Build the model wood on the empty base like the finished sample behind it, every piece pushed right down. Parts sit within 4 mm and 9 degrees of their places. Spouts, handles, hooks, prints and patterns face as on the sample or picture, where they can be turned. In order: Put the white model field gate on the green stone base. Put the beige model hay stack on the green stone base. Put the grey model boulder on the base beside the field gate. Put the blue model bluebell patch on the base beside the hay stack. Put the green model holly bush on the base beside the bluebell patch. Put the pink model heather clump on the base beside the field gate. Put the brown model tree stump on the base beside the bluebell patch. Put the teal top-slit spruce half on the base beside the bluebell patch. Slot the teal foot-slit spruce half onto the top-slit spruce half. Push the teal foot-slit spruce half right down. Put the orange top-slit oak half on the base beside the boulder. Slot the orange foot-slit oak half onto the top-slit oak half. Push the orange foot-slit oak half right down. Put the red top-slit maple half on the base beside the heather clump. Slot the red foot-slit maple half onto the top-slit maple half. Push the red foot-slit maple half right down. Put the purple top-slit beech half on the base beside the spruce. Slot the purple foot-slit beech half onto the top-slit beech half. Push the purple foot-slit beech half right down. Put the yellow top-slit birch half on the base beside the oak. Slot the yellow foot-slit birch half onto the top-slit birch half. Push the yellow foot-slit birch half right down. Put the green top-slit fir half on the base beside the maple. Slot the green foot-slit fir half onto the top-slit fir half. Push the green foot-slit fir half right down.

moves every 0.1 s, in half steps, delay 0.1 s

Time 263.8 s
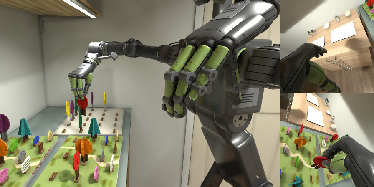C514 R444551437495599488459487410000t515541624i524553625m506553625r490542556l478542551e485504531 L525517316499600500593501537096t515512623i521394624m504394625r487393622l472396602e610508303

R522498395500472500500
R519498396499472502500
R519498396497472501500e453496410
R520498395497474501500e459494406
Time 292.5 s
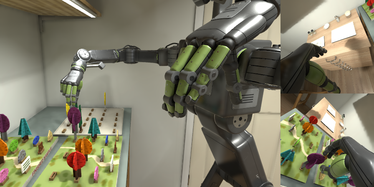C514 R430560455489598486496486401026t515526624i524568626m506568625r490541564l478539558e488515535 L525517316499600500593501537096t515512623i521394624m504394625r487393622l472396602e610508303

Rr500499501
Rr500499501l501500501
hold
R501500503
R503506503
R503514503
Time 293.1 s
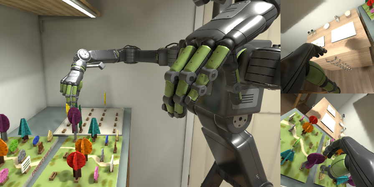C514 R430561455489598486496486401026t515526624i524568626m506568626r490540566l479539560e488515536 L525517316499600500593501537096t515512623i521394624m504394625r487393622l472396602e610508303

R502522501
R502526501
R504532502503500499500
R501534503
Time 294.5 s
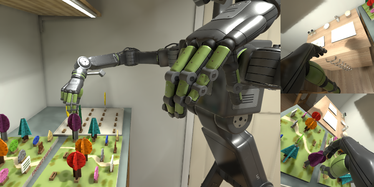C514 R429568456489599487496486401026t515526624i524568626m506568626r490540566l479539560e489517536 L525517316499600500593501537096t515512623i521394624m504394625r487393622l472396602e610508303

R491466529500522500500
R486474540499532497500
R482484544499536497500e524484524
R480490544498536499500
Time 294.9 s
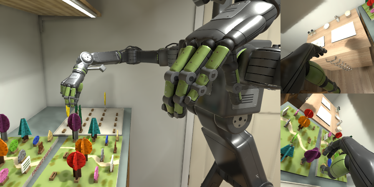C514 R427563462488599488477485404026t515526624i524568626m506568626r490540566l479539560e493514540 L525517316499600500593501537096t515512623i521394624m504394625r487393622l472396602e610508303

R479494541498536499500
R482496540499536497500
R482496540499536497500
R484498539498536499500
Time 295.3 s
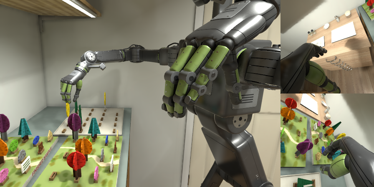C514 R422562471486599490452485414026t515526624i524568626m506568626r490540566l479539560e498513544 L525517316499600500593501537096t515512623i521394624m504394625r487393622l472396602e610508303

R484498539498536499500
R485498537498536499500
R482498538498536499500
R482498538499536497500
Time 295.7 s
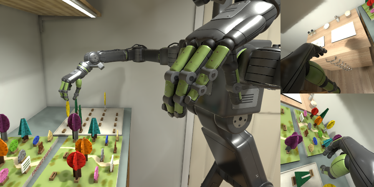C514 R418562480485599493431484430026t515526624i524568626m506568626r490540566l479539560e501513546 L525517316499600500593501537096t515512623i521394624m504394625r487393622l472396602e610508303

R482498538497536497500
R482498538498536499500
R484498539498536499500
R484498539499536497500
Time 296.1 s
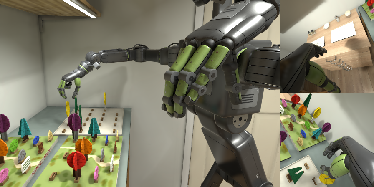C514 R414562488485599495414484451026t515526624i524568626m506568626r490540566l479539560e503513547 L525517316499600500593501537096t515512623i521394624m504394625r487393622l472396602e610508303

R481498542499536497500
R481500542499536497500
R480504544498536499500
R480510544498534499500
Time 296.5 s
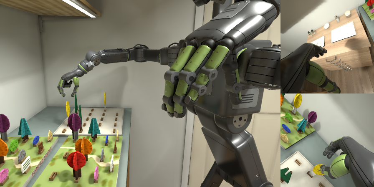C514 R410562497486599498404486476026t515526624i524568626m506568626r490540566l479539560e503513547 L525517316499600500593501537096t515512623i521394624m504394625r487393622l472396602e610508303

R485518533498528499500
R490524522498522499500
R497516512500512500500
hold
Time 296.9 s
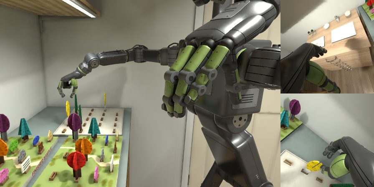C514 R406567503486599499401486495026t515526624i524568626m506568626r490540566l479539560e501514546 L525517316499600500593501537096t515512623i521394624m504394625r487393622l472396602e610508303

hold
R504498500
hold
R503506499t500505500i500494500m500495500
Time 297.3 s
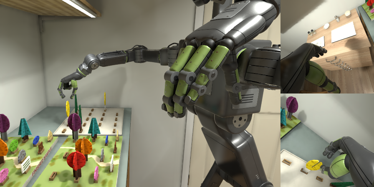C514 R407567504486599499401486495026t515526624i524568626m506568626r490540566l479539560e502514547 L525517316499600500593501537096t515512623i521394624m504394625r487393622l472396602e610508303

R503520499
R503532499t500505500i500494500m500494500
R503536499501500498500t500504500i500494500m500494500
R503528499t500504500i500494500m500494500
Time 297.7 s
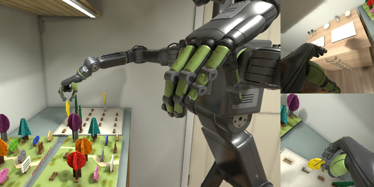C514 R407572503486599499401486495015t515531624i524561626m506562626r490540566l479539560e501515546 L525517316499600500593501537096t515512623i521394624m504394625r487393622l472396602e610508303

R502518501t500504500i500494500m500494500
R502510501t500504500i500494500m500494500
Rt500504500i500494500m500494500
R503500499t500504500m500495499
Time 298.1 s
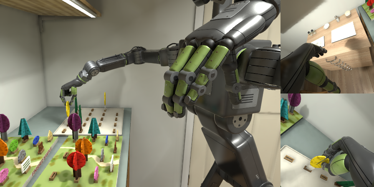C514 R407576503487599500401487495004t515536624i524554626m506555626r490540566l479539560e500515546 L525517316499600500593501537096t515512623i521394624m504394625r487393622l472396602e610508303

Rt500501499m500499499
Rt502517494i497491496m499493496r500500499l500500499
Rt504532484i495484492m499486491r500500497l500500497
R502488501t506540477i494480489m498481488
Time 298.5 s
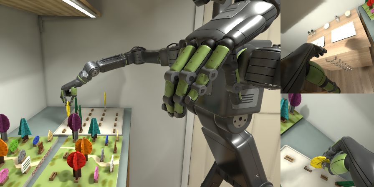C514 R407576503487599500401487495000t515537624i524551626m506552625r490540565l479539559e500515545 L525517316499600500593501537096t515512623i521394624m504394625r487393622l472396602e610508303

R502468501r500500497
R503442497i496478489r500500497l501501498
R506416492i495479489l501501498
R508402482m498481488r500500497l501501498e500478500 Le500500500
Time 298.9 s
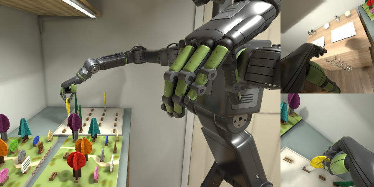C514 R407568503487599500401487495000t515539623i524552626m507552625r490540562l479540556e501514546 L525517316499600500593501537096t515512623i521394624m504394625r487393622l472396602e610508303

R512396468r500500497l500500498
R516400450
R522414433500502500500r499501497l500500498
R526430420
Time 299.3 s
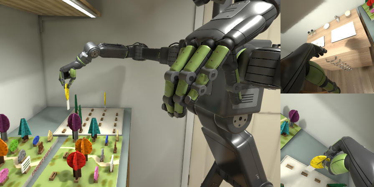C514 R409547495486599499401486495000t515540623i523552626m506552625r491540559l479540553e498510544 L525517316499600500593501537096t515512623i521394624m504394625r487393622l472396602e610508303

R531444409
R534460401r500501499l500501499
R536472398
R536484398501500498500e450482446
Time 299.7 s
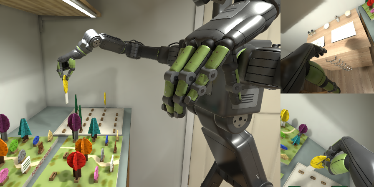C514 R415537475486599499401486496000t515540623i523552626m506552625r490541557l478541552e489507536 L525517316499600500593501537096t515512623i521394624m504394625r487393622l472396602e610508303

R535492395t505537479r500501499l500501499e449480439
R535502395500502500500e449482433
R535510395e450490426
R536518398e454496424
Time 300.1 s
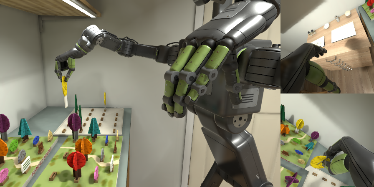C514 R422536452487599499401487497000t515540623i523552626m506552625r490542556l478542551e478504522 L525517316499600500593501537096t515512623i521394624m504394625r487393622l472396602e610508303

R534528401e458500419
R532544407e463508422
R528558416498502499500e469516424
R525572432
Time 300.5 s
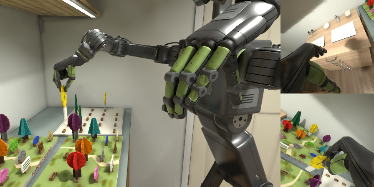C514 R429544430487599499401487497000t515540623i523552626m506552625r490542556l478542551e470505506 L525517316499600500593501537096t515512623i521394624m504394625r487393622l472396602e610508303

R517586453
R512582475
R506566492
R503540499
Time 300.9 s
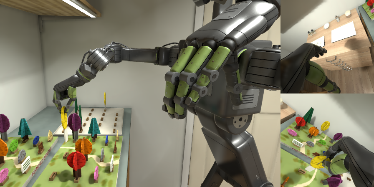C514 R432561420487599499401487498000t515540623i523552626m506552625r490542556l478542551e468513498 L525517316499600500593501537096t515512623i521394624m504394625r487393622l472396602e610508303

hold
hold
R501498503
hold
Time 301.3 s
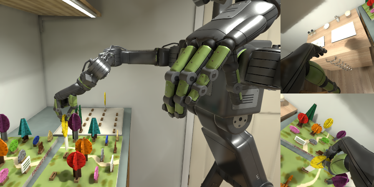C514 R432565420487599499401487498000t515540623i523552626m506552625r490542556l478542551e468514498 L525517316499600500593501537096t515512623i521394624m504394625r487393622l472396602e610508303

hold
hold
R500498504
hold
Rt504536479r500501500
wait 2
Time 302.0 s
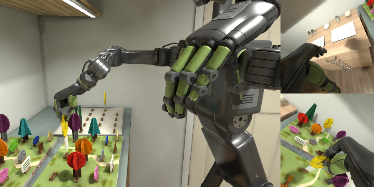C514 R432565420487599499401487498000t515540623i523552626m506552625r490543556l478542551e468514498 L525517316499600500593501537096t515512623i521394624m504394625r487393622l472396602e610508303

R502506501499498502500
R503514499497498505500
R502516501
R501514503
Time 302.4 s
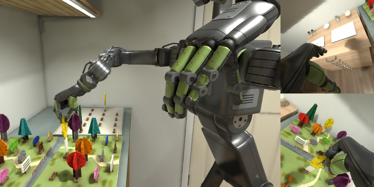C514 R432567420485599498401485497000t514540623i523552626m506552625r490543556l478542551e468516499 L525517316499600500593501537096t515512623i521394624m504394625r487393622l472396602e610508303

R501510503
R501508503
R501508503
R501510503e499496497
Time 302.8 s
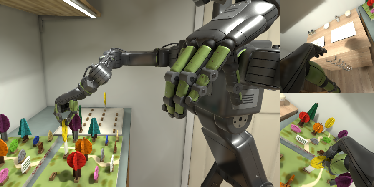C514 R432570420485599498401485497000t514540623i523552626m506552625r490543556l478542551e468518498 L525517316499600500593501537096t515512623i521394624m504394625r487393622l472396602e610508303

R501512503e500500500
R501514503
R503522503
R503526503
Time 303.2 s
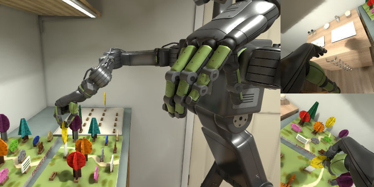C514 R432572420484599498401484497000t514540623i523552626m506552625r490543556l478542551e468518498 L525517316499600500593501537096t515512623i521394624m504394625r487393622l472396602e610508303

R503520503
R505516504
hold
hold
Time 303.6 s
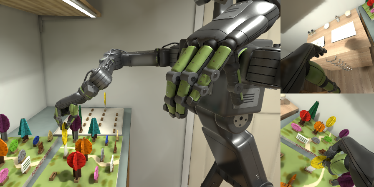C514 R432573420483599497401483497000t514540623i523552626m506552625r490543556l478542551e468519498 L525517316499600500593501537096t515512623i521394624m504394625r487393622l472396602e610508303

R502508505t503528486i497483492m499486492
R500500504t501510497i499494498m500495498
R500498504t500499500i501501500m500501500
R501494503t500497500i502503500m500503500
